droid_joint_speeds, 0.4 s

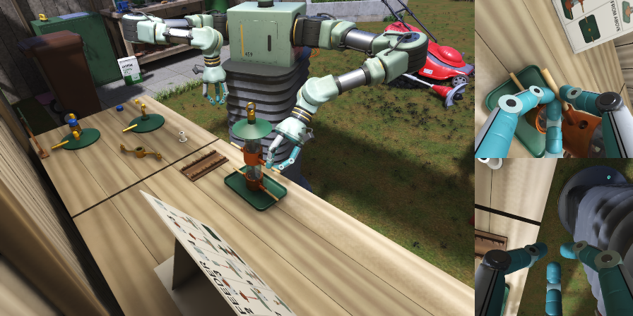R joints 102 28 -98 142 -115 96 116, 298 -97 160, 0 0 -100, -84 54 0, 18, tips 0 -17 147, 15 9 147, -14 8 146. L joints 96 61 -113 118 -148 48 49, 569 257 138, 66 -26 -70, 67 -21 71, 4, tips 0 16 146, 7 -3 146, -5 -3 144. Torso joints 394. Base. Camera 1158 498 663, -68 -41 -61, -47 88 -7

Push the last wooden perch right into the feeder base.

[0.00, 0.00, 0.00, 0.00, 0.00, 0.00, 0.00, 0.87, 0.000, 0.000, 0.000, 0.000, 0.000, 0.000, 0.000, 0.000, 0.000, 0.00, 0.00, 0.00, 0.00, 0.00, 0.00, 0.00, 0.93, 0.000, 0.029, 0.008, 0.016, -0.014, 0.004, -0.016, -0.019, 0.009, 0.000, 0.000, 0.000, 0.000]
